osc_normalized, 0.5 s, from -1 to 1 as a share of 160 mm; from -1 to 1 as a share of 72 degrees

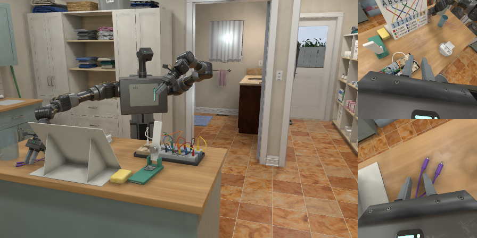R 670 -686 18, 45 -38 -81, -65 -76 0, 30. L 607 35 365, 15 -72 -68, -98 -20 0, 22. Base. Camera 2258 -195 631, -95 20 -25, 21 98 0

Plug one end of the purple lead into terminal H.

[0.001, 0.000, -0.026, 0.002, 0.004, -0.002, 0.59, 0.000, 0.000, 0.000, 0.000, 0.000, 0.000, 0.61, 0.000, 0.000, 0.000]
